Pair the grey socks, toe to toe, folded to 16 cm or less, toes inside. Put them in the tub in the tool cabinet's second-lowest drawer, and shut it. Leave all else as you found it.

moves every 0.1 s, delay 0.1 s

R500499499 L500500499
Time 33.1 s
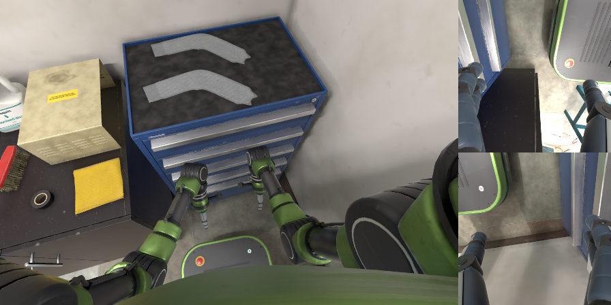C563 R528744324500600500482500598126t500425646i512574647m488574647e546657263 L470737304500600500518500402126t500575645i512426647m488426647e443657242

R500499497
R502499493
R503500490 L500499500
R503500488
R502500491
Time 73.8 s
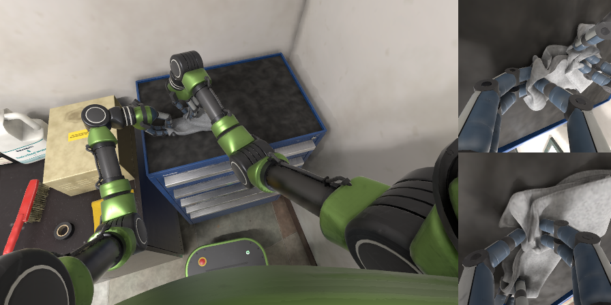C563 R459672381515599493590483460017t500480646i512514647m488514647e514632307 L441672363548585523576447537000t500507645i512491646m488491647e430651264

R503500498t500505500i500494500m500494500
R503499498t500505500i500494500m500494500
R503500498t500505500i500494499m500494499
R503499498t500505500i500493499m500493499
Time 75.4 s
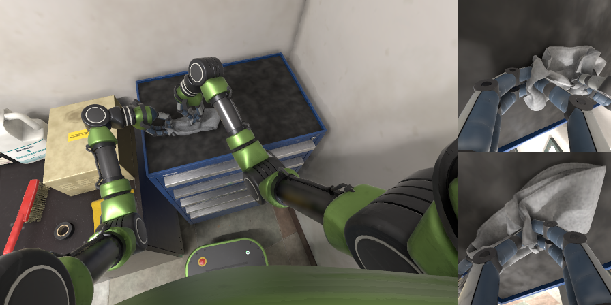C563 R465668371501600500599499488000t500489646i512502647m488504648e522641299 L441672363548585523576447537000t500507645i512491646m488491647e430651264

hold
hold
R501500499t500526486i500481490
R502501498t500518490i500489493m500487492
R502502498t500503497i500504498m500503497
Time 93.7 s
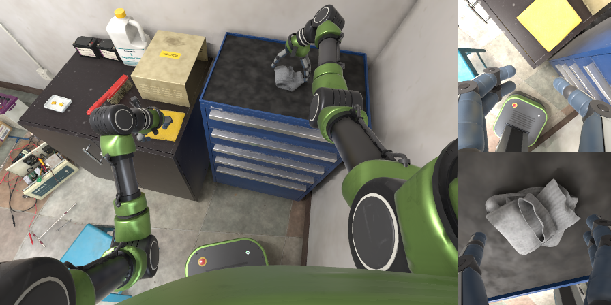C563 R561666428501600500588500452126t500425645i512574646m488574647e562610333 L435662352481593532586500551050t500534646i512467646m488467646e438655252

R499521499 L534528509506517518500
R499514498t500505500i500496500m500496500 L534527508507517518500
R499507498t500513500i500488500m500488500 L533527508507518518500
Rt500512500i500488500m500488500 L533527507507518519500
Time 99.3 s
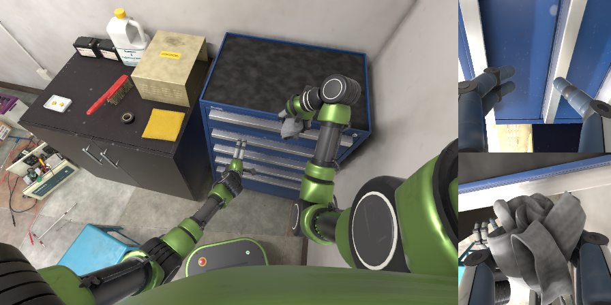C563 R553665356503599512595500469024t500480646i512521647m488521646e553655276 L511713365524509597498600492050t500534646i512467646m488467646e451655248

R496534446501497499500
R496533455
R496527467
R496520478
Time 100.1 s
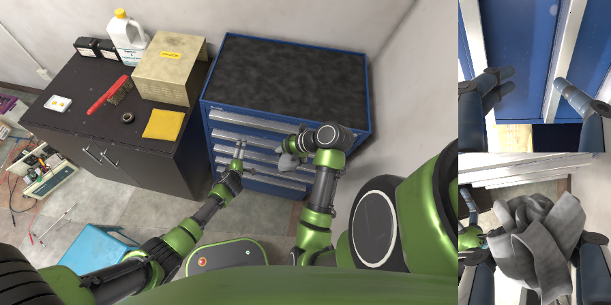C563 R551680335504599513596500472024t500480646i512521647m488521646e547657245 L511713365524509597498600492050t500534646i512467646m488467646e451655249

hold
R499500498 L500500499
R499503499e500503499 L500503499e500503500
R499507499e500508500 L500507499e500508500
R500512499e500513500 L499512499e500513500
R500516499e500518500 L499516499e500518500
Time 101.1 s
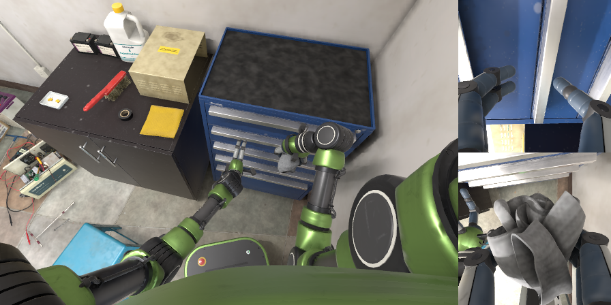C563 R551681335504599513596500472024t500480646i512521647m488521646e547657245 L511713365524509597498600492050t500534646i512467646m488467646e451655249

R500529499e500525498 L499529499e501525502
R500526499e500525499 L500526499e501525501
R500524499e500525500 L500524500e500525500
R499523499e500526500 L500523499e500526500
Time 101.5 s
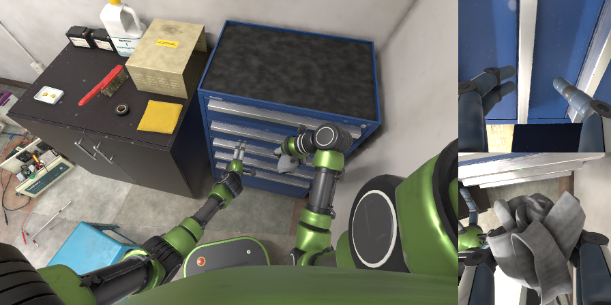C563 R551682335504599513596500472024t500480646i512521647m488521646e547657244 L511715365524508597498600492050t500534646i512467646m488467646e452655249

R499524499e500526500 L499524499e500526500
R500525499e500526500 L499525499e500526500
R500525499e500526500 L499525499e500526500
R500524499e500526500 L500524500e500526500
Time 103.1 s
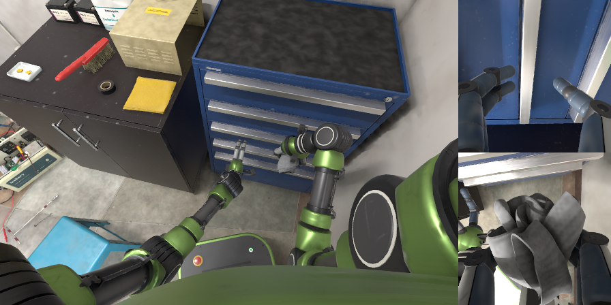C563 R551682335504599513596500472024t500480646i512521647m488521646e547657244 L511714365524509597498600492050t500534646i512467646m488467646e452655250

R500524499e500526500 L500525499e500526500
R500525499e500526500 L499525499e500526500
R500525499e500526500 L499525500e500526500
R499526499e500526500 L499526500e500526501
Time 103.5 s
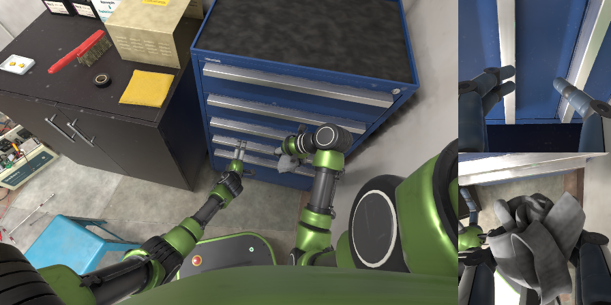C563 R551682335504599513596500472024t500480646i512521647m488521646e547657244 L511714365524509597498600492050t500534646i512467646m488467646e452655250

R499525500e500526500 L500525500e500526500
R499525500e500526500 L500525499e500526500
R500524500e500526500 L500524499e500526500
R500525499e500526500 L500525499e500526500
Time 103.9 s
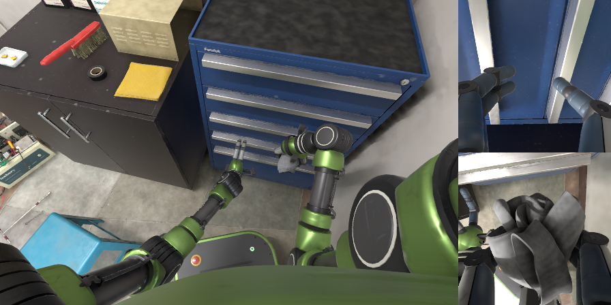C563 R551682335504599513596500472024t500480646i512521647m488521646e547657244 L511714365524509597498600492050t500534646i512467646m488467646e452655250

R500523499e500526500 L500523499e499526499
R500520499e500526501 L500520499e499526498
R499515499e500523502 L500516499e498523498
R499511499e500517502 L500511500e499517499
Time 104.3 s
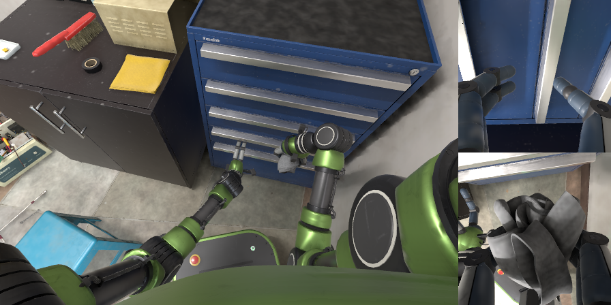C563 R551681335504599513596500472024t500480646i512521647m488521646e547657244 L511714365524509597498600492050t500534646i512467646m488467646e452655249

R499506499 L499507500
hold
hold
L500500499
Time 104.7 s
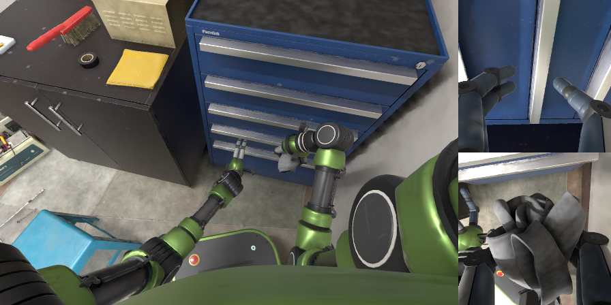C563 R551680335504599513596500472024t500480646i512521647m488521646e547657245 L511713365524509597498600492050t500534646i512467646m488467646e451655249

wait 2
L500500501
L501502506
L503506514
L506509524
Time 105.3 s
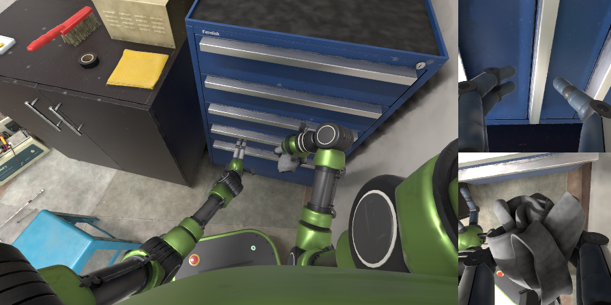C563 R551680335504599513596500472024t500480646i512521647m488521646e547657245 L511713366524509597498600492050t500534646i512467646m488467646e452655250

L508509531
L508507530
L507504525t500496500i500504500m500503501
L505502516t500488500i500512500m500511500
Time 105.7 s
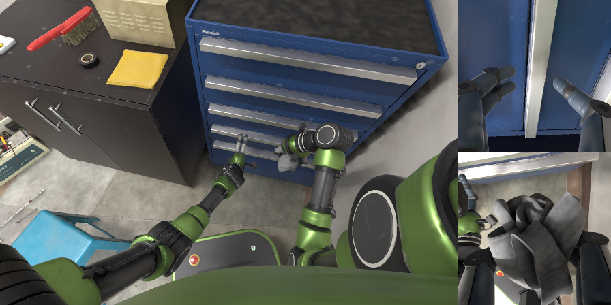C563 R551680335504599513596500472024t500480646i512521647m488521646e547657245 L513716375524508597498600492050t500534646i512467646m488467646e458652260

L503500510t500488500m500512500
L501500506t500488500i500512500m500512500
L501500506t500488500i500512500m500512500
L500500505t500499499i500502500m500502500
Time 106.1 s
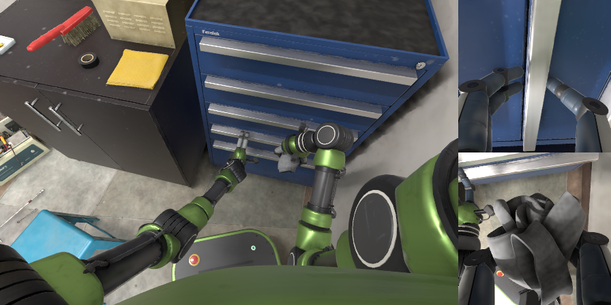C563 R551680335504599513596500472024t500480646i512521647m488521646e547657245 L515717380524508597498600492026t500522646i512479647m488479646e462649266

L501499504t500495497i500501498m500501498
L500499502t500487493i500507496m500507496
L500499502t500479490i500514494m500514494
L500499502i500514494
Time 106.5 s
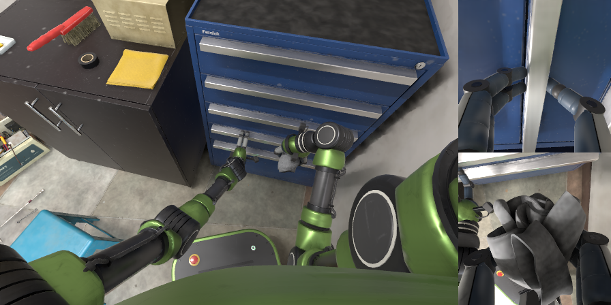C563 R551680335504599513596500472024t500480646i512521647m488521646e547657245 L515717381524508597498600492017t500517644i512483645m488483645e463648268

Lt500481492i500515495m500515495
L500499498
L499500495
L497500489
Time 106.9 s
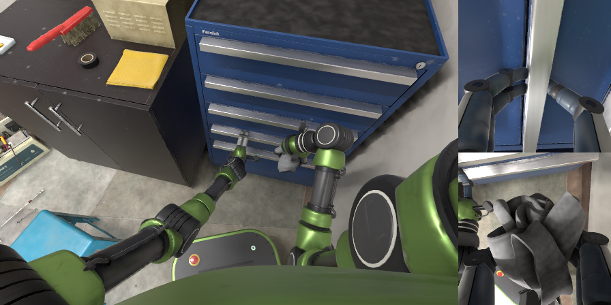C563 R551680335504599513596500472024t500480646i512521647m488521646e547657245 L515717382524508597498600493013t500515644i512485644m488485644e463648268

L495500481
R500499499 L492500467
L488501453t500479490
L485501438
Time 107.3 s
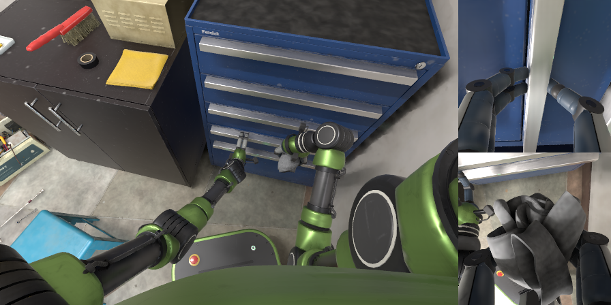C563 R551680334504599513596500472024t500480646i512521647m488521646e547657244 L514717378524508597498600493014t500517645i512485645m488485645e460650263

L483501431
L482501429
L482501429
L482501429
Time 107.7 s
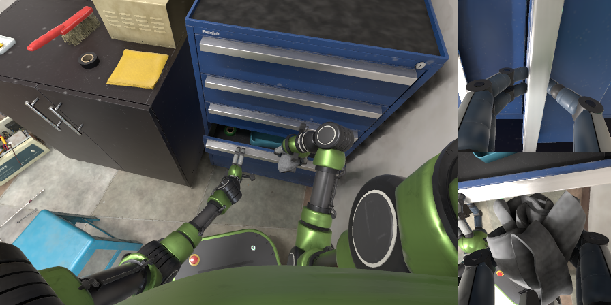C563 R551680335504599513596500472024t500480646i512521647m488521646e547657245 L509717358524508597498600492014t500516644i512485645m488485645e449656244

L482501428
L481501428
L481501428
L481501429
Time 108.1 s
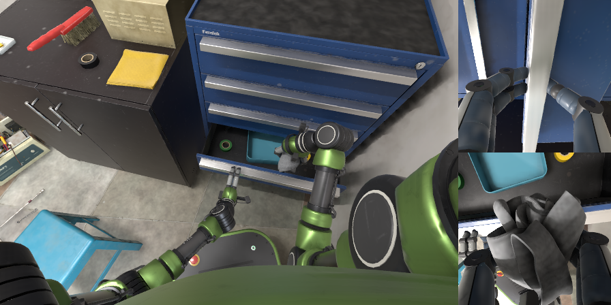C563 R551680335504599513596500472024t500480646i512521647m488521646e547657245 L504717335524508597498600492014t500516644i512485645m488485645e435657228

L482502429
L482502429
L482501432
L484501444
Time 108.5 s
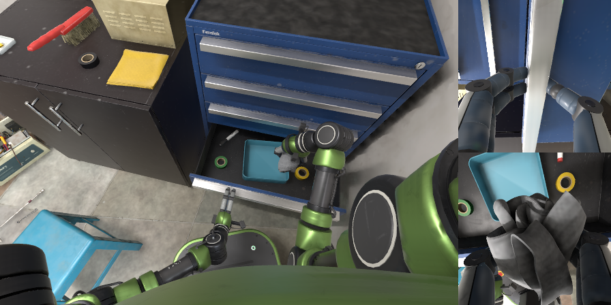C563 R551680335504599513596500472024t500480646i512521647m488521646e547657245 L498717311524508597498600493014t500515644i512484645m488484645e419654222

L488501459t500482491i500515494m500515494
L492501476
hold
hold
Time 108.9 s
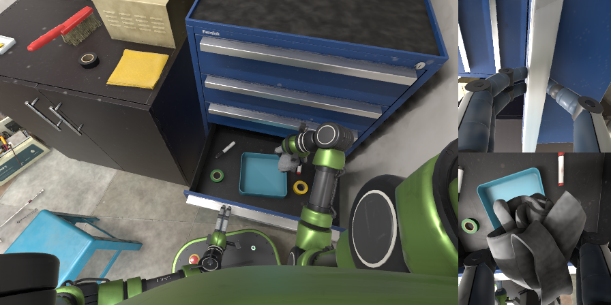C563 R551680335504599513596500472024t500480646i512521647m488521646e547657245 L494717296524507597498600493013t500515644i512485645m488485645e409652227

hold
R496506501500499500500
R491514504
R484527508498497500500
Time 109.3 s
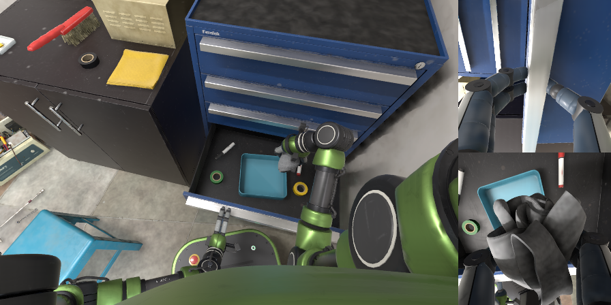C563 R551681335504599513596500472024t500480646i512521647m488521646e547657245 L494717295524507597498600493013t500515644i512485645m488485645e408651227

R478537511497496501500
R473546513497495501500
R471550513497496501500
R474552513497496501500
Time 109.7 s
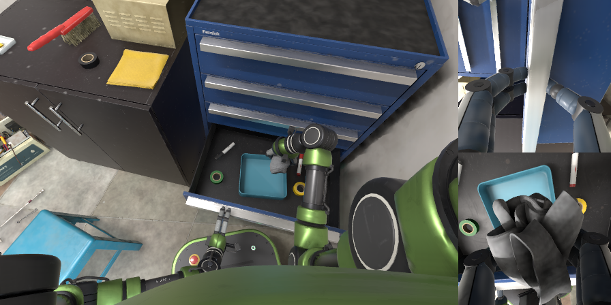C563 R544692339503599510597499476024t500480646i512521647m488521646e548657246 L494717295524507597498600493013t500515644i512485645m488485645e408651227

R479552511498497501500
R487553508
R493552504500499501500
R498548502
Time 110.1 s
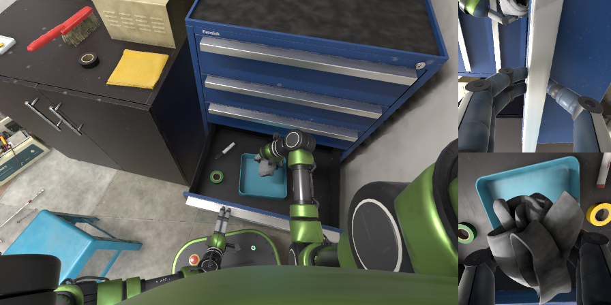C563 R536710343502600506598499480024t500480646i512521646m488521646e549657249 L494717295524507597498600493013t500515644i512485645m488485645e408651227

R500544501
R500539501
R500535501
R500531501
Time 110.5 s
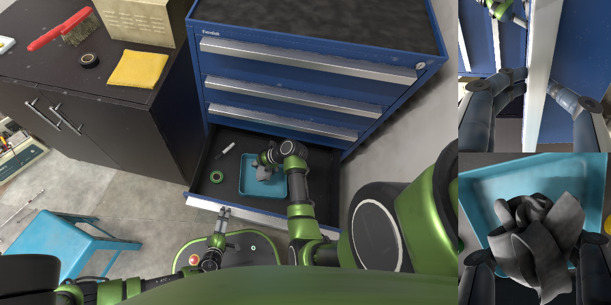C563 R536727343502600506598500481024t500480646i512521646m488521646e549657251 L494717295524507597498600493013t500515644i512485645m488485645e408651227

R500528500
R500522500
R500515500
Rt500492501i500508501m500508501
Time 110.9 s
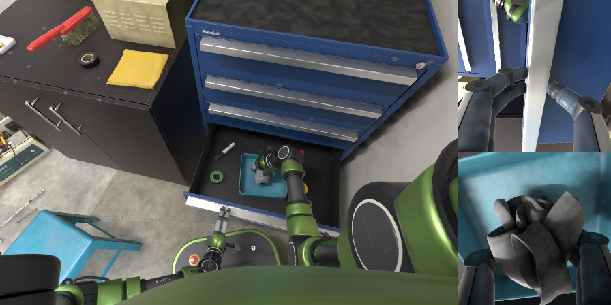C563 R536737344501600506598500481024t500480646i512521646m488521646e549657254 L494717295524507597498600493013t500515644i512485645m488485645e408651227

Rt500476502i500523502m500523502
R500497499t500466500i500531500m500531501
R500496499t500473499i500525499m500526499
R500496499t500485498
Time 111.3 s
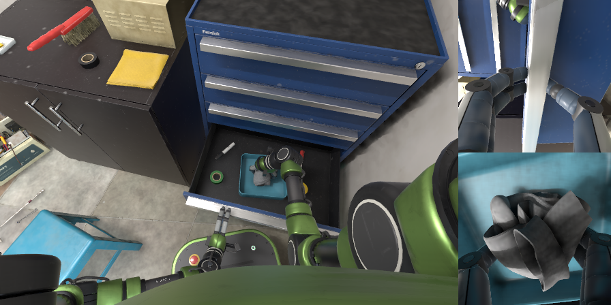C563 R536739344501600507598500481065t500459648i512541649m488540649e549657255 L494717295524507597498600493013t500515644i512485645m488485645e408651227

R500495500i500506499
R500491500
R500485499
R500475498
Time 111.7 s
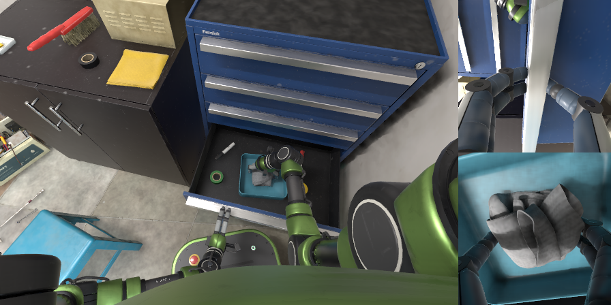C563 R536737344501600507598500481094t500444646i512555647m488555647e549657254 L494717295524507597498600493013t500515644i512485645m488485645e408651227

R500464498
R499453498
R500445498
R502440496
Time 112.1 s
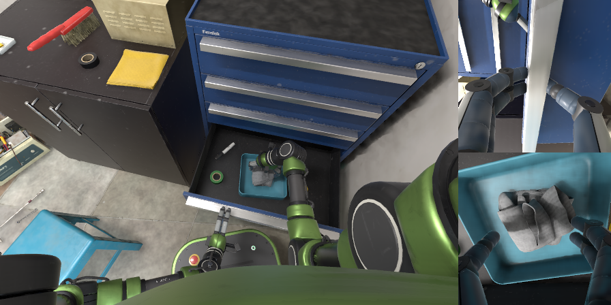C563 R536726344501600507598500481094t500444646i512555647m488555647e549657251 L494717295524507597498600493013t500515644i512485645m488485645e408651227

R508437493
R516437489
R524440485
R530443482
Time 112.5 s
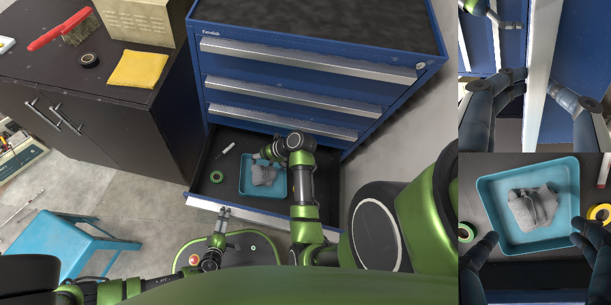C563 R538705342501600507598500481094t500444646i512555647m488555647e549657248 L494717295524507597498600493013t500515644i512485645m488485645e408651227

R532448482
R527458485
R520470489
R511483494
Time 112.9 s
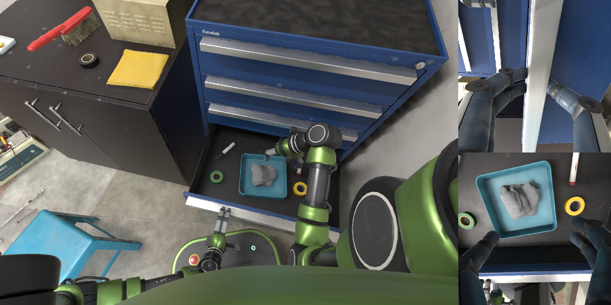C563 R548687336501600508598500481094t500444646i512555647m488555647e548657248 L494717295524507597498600493013t500515644i512485645m488485645e408651227

R505492497
hold
hold
hold
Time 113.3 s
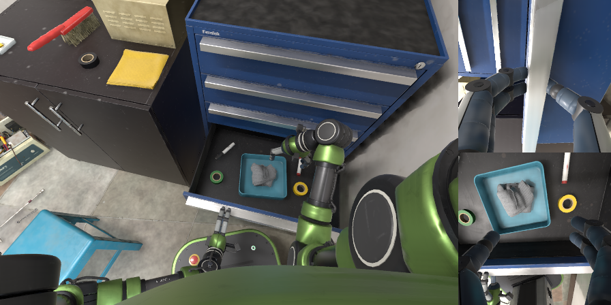C563 R551683334501600507598500481094t500444646i512555647m488555647e548657249 L494717295524507597498600493013t500515644i512485645m488485645e408651227

hold
hold
R501500500 Lt500483492i500516493m500515493
hold
hold
R500500500
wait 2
L499501503
L501501509
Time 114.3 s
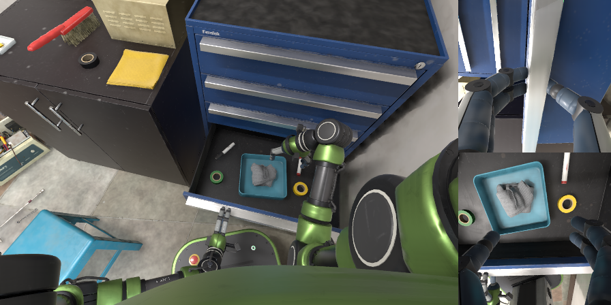C563 R551683335501600507598500481094t500444646i512555647m488555647e548657249 L494717295524507597498600493013t500515644i512485645m488485644e408651227

L504501523
L508502538i500513495m500513496
L512503554
L515503563
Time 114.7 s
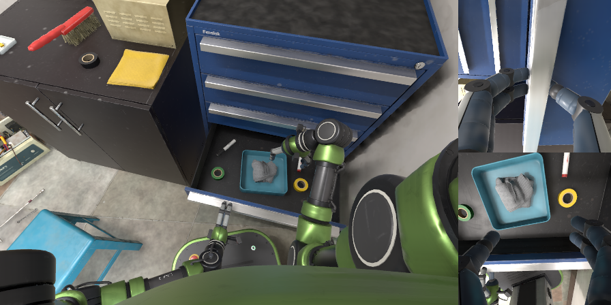C563 R551683335501600507598500481094t500444646i512555647m488555647e548657249 L496717304524507597498600493011t500514643i512486643m488486643e412652224

L516502569
L516501570
L516501571
L517501571
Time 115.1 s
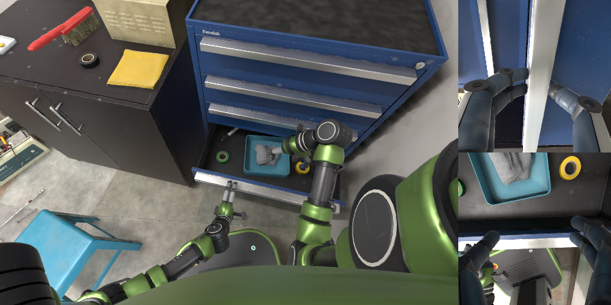C563 R551683335501600507598500481094t500444646i512555647m488555647e548657249 L501717326524507597498600494011t500513643i512486643m488486643e427656224

L517501571
L517501571
L517501570
L517501570
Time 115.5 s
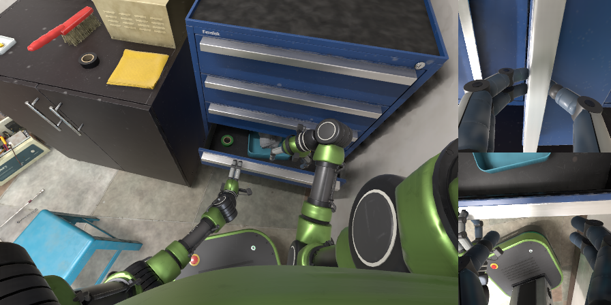C563 R551683335501600507598500481094t500444646i512555647m488555647e548657249 L507717349524506597498600494011t500513643i512486643m488486643e442657235

L516501567
L515500562
L512500551
L510500541
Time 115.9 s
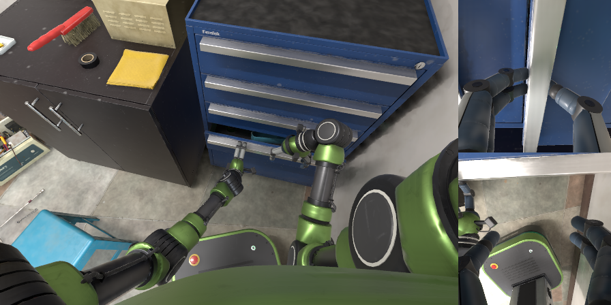C563 R551683335501600507598500481094t500444646i512555647m488555647e548657249 L512717371524506597498600494011t500513643i512486643m488486643e455654254

L507500530
L506500523
L504501517
L503501512
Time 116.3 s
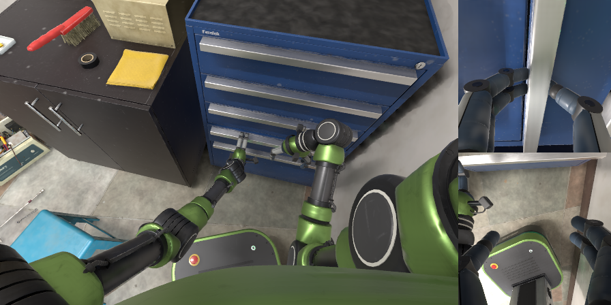C563 R551683334501600507598500481094t500444646i512555647m488555647e548657249 L515717381524507597498600493011t500514643i512486643m488486644e462649266

hold
hold
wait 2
L500501500t500487494i500510498m500511497
L500501499t500495498i500504499m500504499
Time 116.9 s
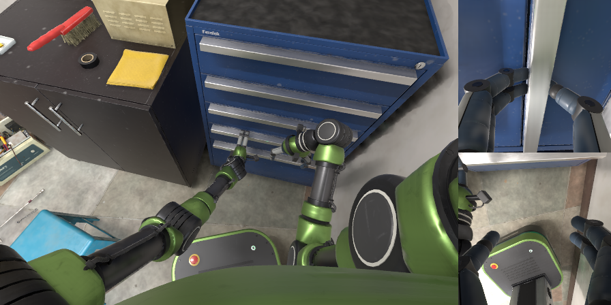C563 R551683334501600507598500481094t500444646i512555647m488555647e548657249 L515717383524507597498600493011t500514643i512486643m488486644e463647270

L500501498t500501500i500499500m500499500
Lt500502500i500498500m500498500
L499500497t500502500i500498500m500498500
L499500496t500503500i500497500m500497500
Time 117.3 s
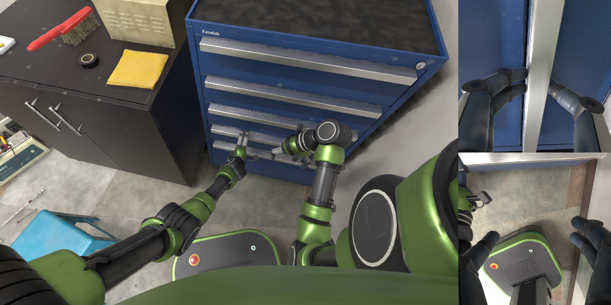C563 R551683334501600507598500481094t500444646i512555647m488555647e548657249 L515717383524508597498600492016t500516644i512483644m488483644e463647269

L498499493t500515501i500487502m500487502
L497498488t500520501i500484502m500484502
L494497477t500513501i500488502m500489502
L491496466i500495501m500495501
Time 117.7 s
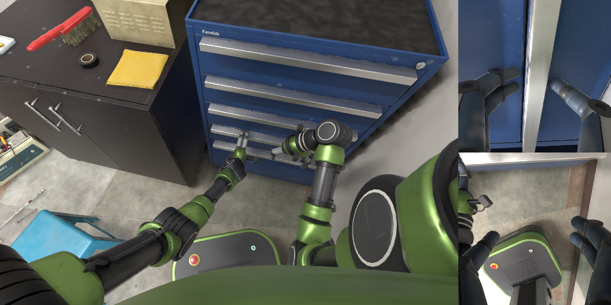C563 R551683334501600507598500481094t500444646i512555647m488555647e548657249 L514717380524509597498600492045t500532645i512470646m488470646e462649267

L488496454m500498500
L487495449i500499500
L488495453
L491495465
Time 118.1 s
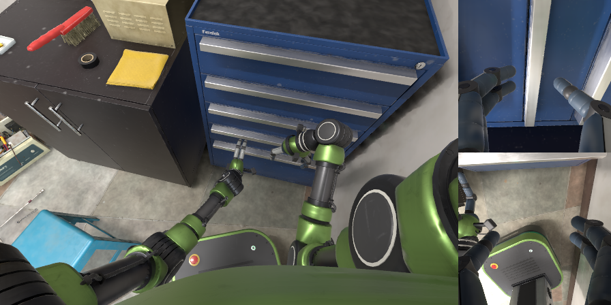C563 R551683334501600507598500481094t500444646i512555647m488555647e548657249 L511716365524509597498600491050t500534645i512467646m488467646e454655252

L495497480
hold
hold
hold
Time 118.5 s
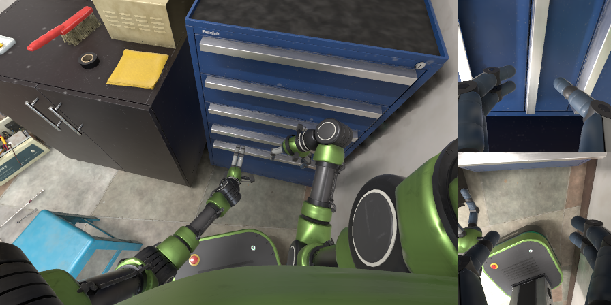C563 R551683334501600507598500481094t500444646i512555647m488555647e548657249 L509715358524509597498600492050t500534645i512467646m488467646e448657244

hold
hold
hold
L500500499
